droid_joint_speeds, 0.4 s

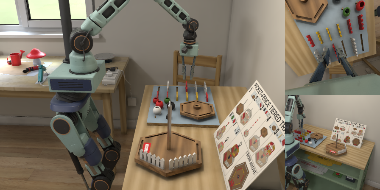R joints -19 43 2 88 -2 49 117, 552 193 132, 0 1 -100, -100 9 0, 24. Torso joints 398. Base. Camera 446 -1336 701, -9 91 -41, 100 9 -2

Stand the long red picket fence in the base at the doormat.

[-0.20, 0.20, 0.01, -0.20, -0.04, -0.01, 0.05, 0.82, 0.000, 0.000, 0.000, 0.000]
